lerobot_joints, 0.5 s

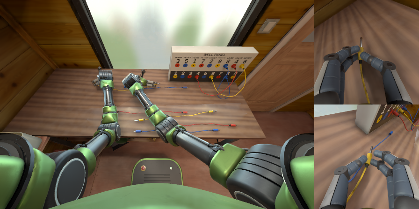R joints -38 40 71 -37 -78 144, 688 31 55, 37 -75 -55, -68 -62 38, 9, tips 0 -7 145, 12 24 147, -12 14 147. L joints 10 29 88 -14 -70 111, 708 469 46, 18 82 -55, 82 -43 -38, 1, tips 0 -6 139, 12 -24 146, -12 -24 150. Torso joints 445. Base. Head 0 56. Camera 106 2 638, 55 0 -83, 0 -100 0
{"right_j1.pos": -38.3, "right_j2.pos": 39.7, "right_j3.pos": 70.6, "right_j4.pos": -36.9, "right_j5.pos": -78.2, "right_j6.pos": 143.5, "right_grip.pos": 7, "right_thumb_x.pos": 0.0, "right_thumb_y.pos": -7.0, "right_thumb_z.pos": 145.3, "right_index_x.pos": 11.5, "right_index_y.pos": 24.3, "right_index_z.pos": 146.6, "right_middle_x.pos": -11.5, "right_middle_y.pos": 14.4, "right_middle_z.pos": 147.5, "left_j1.pos": 10.2, "left_j2.pos": 28.8, "left_j3.pos": 88.1, "left_j4.pos": -14.0, "left_j5.pos": -70.2, "left_j6.pos": 111.2, "left_grip.pos": 1, "left_thumb_x.pos": 0.0, "left_thumb_y.pos": -5.7, "left_thumb_z.pos": 138.8, "left_index_x.pos": 11.5, "left_index_y.pos": -24.1, "left_index_z.pos": 146.4, "left_middle_x.pos": -11.5, "left_middle_y.pos": -23.9, "left_middle_z.pos": 150.3, "t1.pos": 445.0, "forward.pos": 0.0, "left.pos": 0.0, "turn_left.pos": 0.0, "pan.pos": 0.1, "tilt.pos": 56.2}

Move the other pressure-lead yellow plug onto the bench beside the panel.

{"right_j1.pos": -38.0, "right_j2.pos": 39.2, "right_j3.pos": 71.6, "right_j4.pos": -36.4, "right_j5.pos": -78.3, "right_j6.pos": 143.1, "right_grip.pos": 0, "right_thumb_x.pos": 0.0, "right_thumb_y.pos": 2.6, "right_thumb_z.pos": 140.8, "right_index_x.pos": 11.5, "right_index_y.pos": 24.1, "right_index_z.pos": 146.5, "right_middle_x.pos": -11.5, "right_middle_y.pos": -6.1, "right_middle_z.pos": 138.2, "left_j1.pos": 9.7, "left_j2.pos": 28.8, "left_j3.pos": 88.4, "left_j4.pos": -14.6, "left_j5.pos": -70.5, "left_j6.pos": 111.4, "left_grip.pos": 0, "left_thumb_x.pos": 0.0, "left_thumb_y.pos": -20.3, "left_thumb_z.pos": 128.3, "left_index_x.pos": 11.5, "left_index_y.pos": -24.3, "left_index_z.pos": 146.0, "left_middle_x.pos": -11.5, "left_middle_y.pos": 8.8, "left_middle_z.pos": 137.6, "t1.pos": 445.0, "forward.pos": -0.1, "left.pos": -28.9, "turn_left.pos": 0.0, "pan.pos": 0.0, "tilt.pos": 56.2}
